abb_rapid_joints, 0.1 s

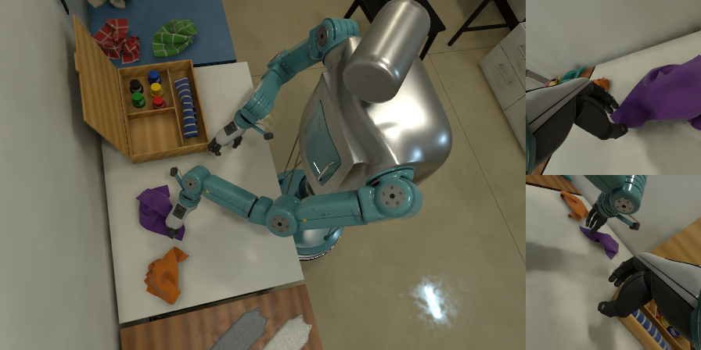R joints 18 26 -41 132 6 -92 39, 385 -116 127, -1 1 -100, 98 18 0, 44, tips 15 17 124, 21 76 125, 4 77 125. L joints 54 -6 -54 47 -3 -85 93, 585 82 42, 0 0 -100, -67 -74 0, 34, tips 15 -22 125, 21 -72 126, 4 -71 125. Torso joints 336. Base. Camera 531 404 1275, -20 -33 -92, -96 23 12
T_ROB_R: MoveAbsJ [17.7,26.1,-40.7,131.9,6.3,-91.9,39.4], vmax, fine, tool0;
T_ROB_R: g_MoveTo 44.5;
T_ROB_R: Set_thumb [14.6,17.1,124.2];
T_ROB_R: Set_index [21.2,76.3,125.4];
T_ROB_R: Set_middle [4.1,76.8,125.5];
T_ROB_L: MoveAbsJ [53.6,-6.4,-53.6,46.6,-3.5,-85.4,92.8], vmax, fine, tool0;
T_ROB_L: g_MoveTo 34.2;
T_ROB_L: Set_thumb [15.3,-22.2,124.7];
T_ROB_L: Set_index [20.8,-71.6,125.8];
T_ROB_L: Set_middle [4.0,-71.2,125.0];
Set_torso [336.1];
Set_base [0.0,0.0,0.0];

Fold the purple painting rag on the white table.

T_ROB_R: g_MoveTo 44.7;
T_ROB_R: Set_thumb [14.8,17.6,124.2];
T_ROB_R: Set_index [21.2,76.5,125.4];
T_ROB_R: Set_middle [4.1,76.1,125.5];
T_ROB_L: MoveAbsJ [54.5,-7.0,-56.0,43.0,-1.6,-82.8,94.5], vmax, fine, tool0;
T_ROB_L: Set_thumb [15.4,-22.2,124.8];
T_ROB_L: Set_index [20.7,-71.4,125.7];
T_ROB_L: Set_middle [4.1,-71.8,125.6];
Set_base [0.0,0.1,0.0];
